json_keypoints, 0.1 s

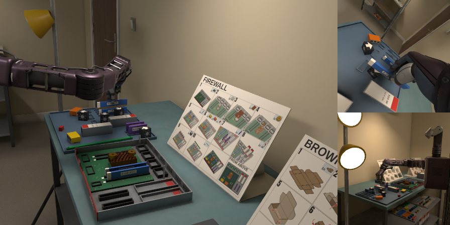R 524 -211 108, 0 0 -100, 44 90 0, 1, tips 13 31 104, 21 45 106, 6 46 105, -8 35 48, -18 35 44. Base. Camera -373 -1228 554, 74 58 -34, 63 -78 4
{"arm": {"points": [523.6, -210.2, 227.7, 519.1, -220.2, 107.8, 528.4, -201.1, 107.7], "thumb": [13.2, 31.4, 104.4], "index": [20.5, 44.8, 105.5], "middle": [5.9, 45.6, 104.8], "ring": [-8.2, 34.7, 47.6], "little": [-18.2, 34.6, 43.5]}, "base": [0.0, 0.0, 0.000]}

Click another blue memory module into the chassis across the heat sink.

{"arm": {"points": [486.9, -257.0, 227.7, 482.1, -265.2, 107.7, 490.9, -247.3, 107.8], "thumb": [14.9, 46.4, 98.5], "index": [17.9, 36.2, 102.6], "middle": [5.1, 38.8, 101.4], "ring": [-8.3, 34.3, 48.1], "little": [-17.7, 33.8, 44.1]}}
